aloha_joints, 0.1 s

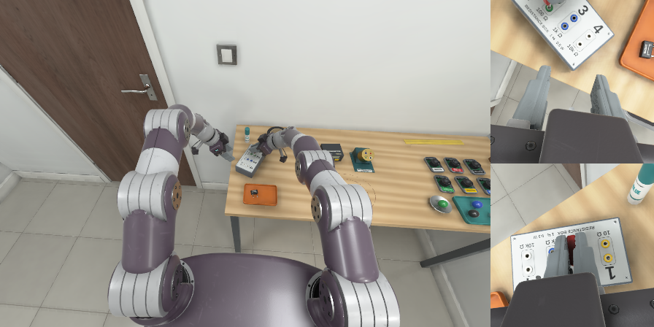R joints -6 71 30 24 59 45 -99, 664 13 100, 29 64 -71, 91 -41 0, 9. L joints 4 57 15 66 45 44 -112, 598 113 136, 15 -48 -87, -97 -26 -2, 46. Torso joints 783. Camera 19 6 850, 60 4 -80, 7 -100 0
[0.062, 0.996, 0.261, 1.146, 0.778, 0.769, -1.958, 0.49, -0.110, 1.245, 0.529, 0.417, 1.021, 0.785, -1.732, 0.09, 0.783]

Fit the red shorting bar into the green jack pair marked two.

[0.062, 0.997, 0.261, 1.145, 0.778, 0.769, -1.957, 0.49, -0.107, 1.274, 0.507, 0.404, 1.016, 0.789, -1.725, 0.00, 0.783]
